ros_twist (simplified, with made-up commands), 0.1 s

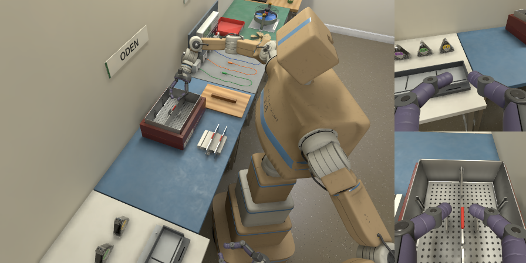R 461 -386 192, 40 70 -59, 87 -50 0, 21, tips 0 -19 146, 0 19 147. L 343 427 259, 72 -60 -34, -64 -77 0, 18, tips 0 18 146, 0 -17 146. Base. Camera 464 676 1150, -7 -65 -76, -99 10 1

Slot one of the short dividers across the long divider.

right_twist: {linear: {x: -0.013, y: 0.001, z: 0.007}, angular: {x: 0.00, y: 0.00, z: 0.00}}
right_gripper: {position: 0.022}
right_thumb: {thumb_x: 0.000, thumb_y: 0.000, thumb_z: 0.000}
right_index: {index_x: 0.000, index_y: 0.000, index_z: 0.000}
left_twist: {linear: {x: -0.016, y: 0.003, z: 0.004}, angular: {x: 0.00, y: 0.00, z: 0.00}}
left_gripper: {position: 0.017}
left_thumb: {thumb_x: 0.000, thumb_y: 0.000, thumb_z: 0.000}
left_index: {index_x: 0.000, index_y: 0.000, index_z: 0.000}
cmd_vel: {linear: {x: -0.132, y: 0.099}, angular: {z: -0.43}}
